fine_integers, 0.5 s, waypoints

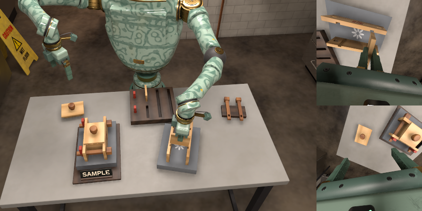R 481 -236 1169, 0 0 -100, 51 86 0, 110. L 603 303 1024, -1 -6 -100, 100 4 -1, 9. Base. Camera 1300 371 1968, -66 -15 -74, -23 97 0
48146,-23616,116878,8258,30306,-36,11000,60340,30318,102376,21427,22418,-792,874,0,0,0

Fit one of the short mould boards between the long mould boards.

48114,-23643,116894,8259,30307,-30,11000,60293,30264,101817,21411,22458,-690,0,-3,0,1
